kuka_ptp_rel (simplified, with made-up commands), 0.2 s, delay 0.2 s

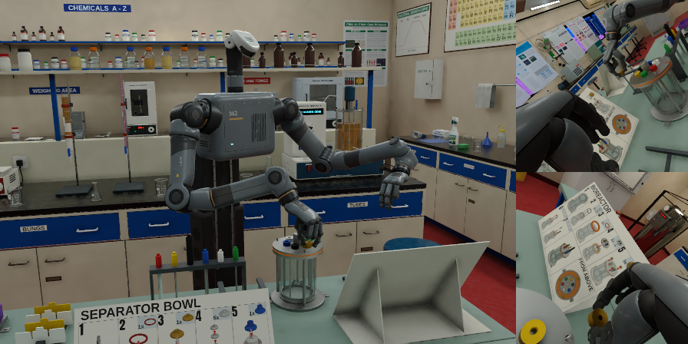R joints 11 21 -37 111 6 -74 29, 530 -71 240, 0 0 -100, 96 29 0, 8, tips 16 29 123, 25 64 125, 6 44 64, -13 42 57. L joints 7 37 15 93 91 -91 -69, 510 341 281, 11 -33 -94, -31 88 -35, 33, tips 17 -22 123, 26 -71 124, 6 -71 124, -13 -40 67. Torso joints 829. Base. Camera 1495 -996 730, -78 59 -20, 61 79 -2

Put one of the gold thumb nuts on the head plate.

R: PTP_REL {A1 -0.23, A2 -0.87, A3 -4.64, A4 3.65, A5 -1.72, A6 -2.99, A7 0.94}
R: GRIP(0.0)
L: PTP_REL {A1 0.02, A2 0.03, A3 0.01, A4 0.10, A5 0.01, A6 -0.02, A7 0.13}
L: GRIP(32.7)
